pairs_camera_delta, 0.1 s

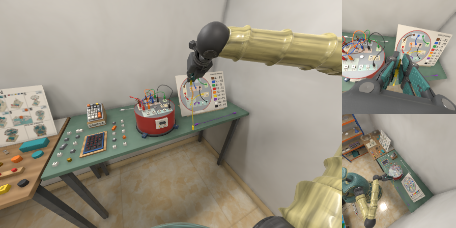R 97 -183 547, -8 8 99, 100 -5 8, 10. Base. Head -18 34. Camera 496, 0 -83 -56

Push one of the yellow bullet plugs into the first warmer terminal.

position x=+17 y=-21 z=-5 rotation rx=-2.0 ry=+0.7 rz=-0.1 grip=-3 | base forward=+0 left=+0 turn_left=+0.0
